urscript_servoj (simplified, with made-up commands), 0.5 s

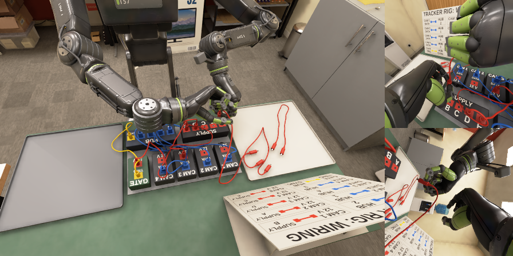R joints 66 -5 -61 39 134 -61 -156, 569 208 242, 44 85 -31, -83 51 22, 13, tips 15 27 124, 15 67 125, 6 43 74, -10 41 66, -22 39 59. L joints 47 50 -61 122 20 -87 112, 504 212 151, 32 -28 -90, -72 -70 -4, 2, tips 18 -34 107, 18 -57 108, 7 -44 63, -10 -42 56, -22 -41 51. Torso joints 429. Base. Camera 848 23 625, -54 16 -82, 21 98 5
right: servoj([1.1581, -0.0821, -1.0569, 0.6842, 2.3429, -1.0688, -2.7154])
right: rq_move(220)
right: set_thumb([0.015, 0.027, 0.124])
right: set_index([0.015, 0.067, 0.125])
right: set_middle([0.006, 0.043, 0.074])
right: set_ring([-0.010, 0.041, 0.066])
right: set_little([-0.022, 0.039, 0.059])
left: servoj([0.8146, 0.8791, -1.0586, 2.1213, 0.3471, -1.5224, 1.9626])
left: rq_move(249)
left: set_thumb([0.018, -0.034, 0.107])
left: set_index([0.018, -0.057, 0.108])
left: set_middle([0.007, -0.044, 0.063])
left: set_ring([-0.010, -0.042, 0.056])
left: set_little([-0.022, -0.041, 0.051])
set_torso([0.429])
set_base([0.000, 0.000, 0.0000])

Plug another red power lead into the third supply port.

right: servoj([1.1575, -0.0844, -1.0561, 0.6790, 2.3417, -1.0699, -2.7181])
right: set_middle([0.006, 0.043, 0.075])
right: set_little([-0.021, 0.039, 0.059])
left: servoj([0.6045, 0.8078, -1.1401, 2.1353, -0.0452, -1.4776, 2.3402])
left: rq_move(255)
left: set_thumb([0.018, -0.039, 0.104])
left: set_index([0.020, -0.050, 0.104])
left: set_ring([-0.010, -0.042, 0.057])
left: set_little([-0.021, -0.041, 0.052])
set_torso([0.430])
set_base([0.000, 0.000, -0.0001])
